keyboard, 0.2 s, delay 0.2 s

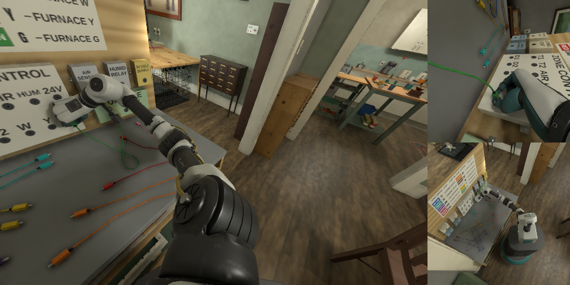R -489 381 473, -54 74 39, -58 0 -81, 1, tips 16 36 124, 16 58 126, 6 45 62, -10 43 56, -22 42 51. Base. Head -83 39. Camera 1327, 10 64 76, 99 -15 0

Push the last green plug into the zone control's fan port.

> a2 w2 q1 x1 thumb 0 4 -2 index 1 -5 -2
